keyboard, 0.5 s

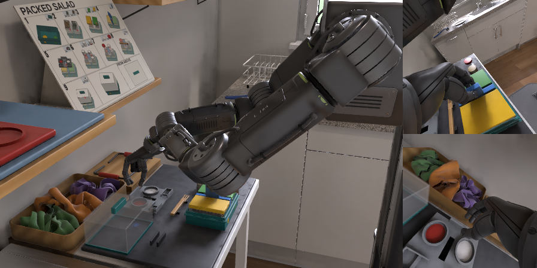R -193 616 1165, -3 99 -16, -95 2 32, 21, tips 12 23 105, 20 58 106, 5 56 106, -8 34 55, -18 33 50. L 36 582 1079, 29 95 -10, -30 0 -95, 7, tips 13 -30 104, 20 -49 105, 6 -49 105, -8 -36 47, -18 -35 43. Base. Camera 684, 0 37 93, 100 -1 0

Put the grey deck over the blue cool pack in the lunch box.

R> f11 x12 thumb 0 4 -2 index 0 -3 -1 middle 0 -3 -1 ring 0 0 -1 L> f1 x7
